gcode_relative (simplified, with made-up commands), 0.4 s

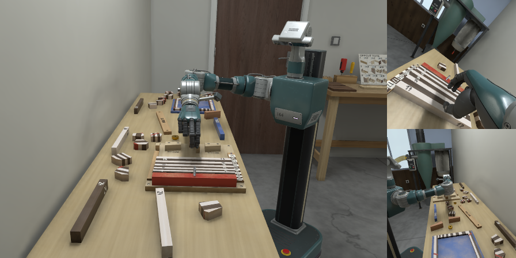R 682 -19 925, 21 23 -95, 68 67 31, 33, tips 15 23 124, 24 71 125, 6 71 125, -10 41 65, -22 39 59. Base. Camera 1421 684 1316, -69 -66 -32, -70 71 3

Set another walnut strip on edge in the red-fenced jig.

G91 G1 X-0.8 Y-0.4 Z1.9 A-0.2 B0.3 C0.1 S33.8
M100 (thumb) -0.6 -3.3 0.3
M100 (index) 0.0 1.4 0.1
M100 (middle) 0.0 1.5 0.3
M100 (ring) 0.0 -0.1 2.2
M100 (little) 0.0 0.0 1.0
